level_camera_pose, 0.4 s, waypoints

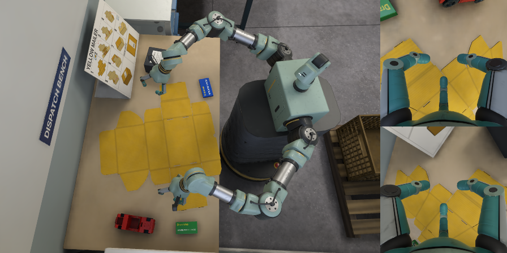R -168 1142 637, -45 89 -7, 88 45 15, 59, tips 0 -38 140, 32 19 139, -33 19 139. L -73 1196 140, -46 89 -8, -88 -46 -14, 59, tips 0 38 140, 33 -19 140, -32 -18 140. Base. Camera 1278, 1 94 35, 100 -1 0
R458785409455589493588545515059t500500500i500500500m500500500 L482799285454589492412454486059t500500500i500500500m500500500 B500500500

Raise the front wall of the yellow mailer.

R457802409455589493588545515060 L477809286455589493412454486059i500500499
